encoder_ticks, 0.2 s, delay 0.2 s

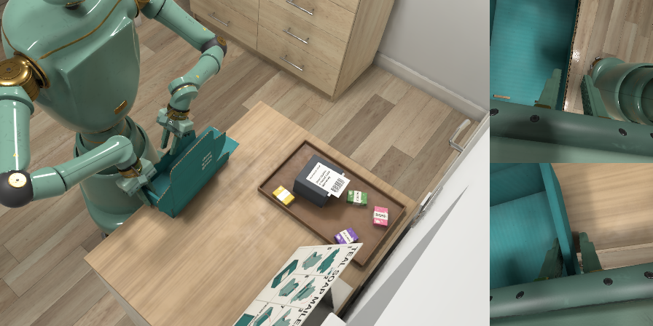R joints 92 48 -113 127 -162 86 71, 444 -198 835, 40 -3 -92, -7 -100 1, 23. L joints 57 23 -66 115 90 -95 11, 388 -33 869, -1 -49 -87, -100 9 -4, 30. Torso joints 289. Base. Camera 1040 -605 2061, -29 46 -84, 83 56 2
3098,2595,766,3496,210,3026,2851,23,2694,2304,1297,3353,3076,964,2178,30,289,0,0,2048

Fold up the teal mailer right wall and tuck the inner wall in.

3095,2600,768,3499,208,3020,2854,6,2715,2362,1332,3406,3115,974,2273,30,289,0,0,2048
